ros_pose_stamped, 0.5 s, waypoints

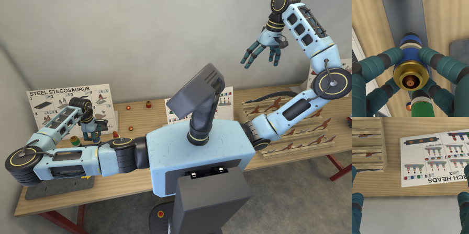R 328 -341 532, 0 0 -100, 0 100 0, 112, tips 19 -66 131, 19 66 131, -19 66 131, -19 -66 131. L 366 417 139, 0 0 -100, -98 20 0, 15, tips 19 16 130, 19 -15 130, -19 -15 130, -19 17 130. Base. Camera -267 162 922, 65 -17 -74, -21 -98 5
right_pose: {position: {x: 0.3277, y: -0.3411, z: 0.5322}, orientation: {x: 0.000, y: -1.000, z: 0.000, w: 0.001}}
right_gripper: {position: 0.1117}
right_thumb: {thumb_x: 0.0186, thumb_y: -0.0659, thumb_z: 0.1312}
right_index: {index_x: 0.0186, index_y: 0.0657, index_z: 0.1312}
right_middle: {middle_x: -0.0186, middle_y: 0.0657, middle_z: 0.1312}
right_ring: {ring_x: -0.0186, ring_y: -0.0657, ring_z: 0.1312}
left_pose: {position: {x: 0.3663, y: 0.4167, z: 0.1393}, orientation: {x: -0.634, y: 0.773, z: -0.001, w: 0.000}}
left_gripper: {position: 0.0146}
left_thumb: {thumb_x: 0.0187, thumb_y: 0.0156, thumb_z: 0.1304}
left_index: {index_x: 0.0186, index_y: -0.0153, index_z: 0.1299}
left_middle: {middle_x: -0.0186, middle_y: -0.0152, middle_z: 0.1300}
left_ring: {ring_x: -0.0186, ring_y: 0.0169, ring_z: 0.1301}
base: {forward: 0.0000, left: 0.0000, turn_left: 0.000}

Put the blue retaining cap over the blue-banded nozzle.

right_pose: {position: {x: 0.3281, y: -0.3413, z: 0.5320}, orientation: {x: 0.000, y: -1.000, z: -0.001, w: 0.001}}
left_pose: {position: {x: 0.3663, y: 0.4171, z: 0.1374}, orientation: {x: -0.788, y: 0.615, z: -0.001, w: -0.001}}
left_gripper: {position: 0.0259}
left_thumb: {thumb_x: 0.0187, thumb_y: 0.0213, thumb_z: 0.1306}
left_index: {index_x: 0.0186, index_y: -0.0210, index_z: 0.1300}
left_middle: {middle_x: -0.0186, middle_y: -0.0210, middle_z: 0.1302}
left_ring: {ring_x: -0.0186, ring_y: 0.0225, ring_z: 0.1303}
base: {forward: -0.0001, left: 0.0000, turn_left: 0.000}
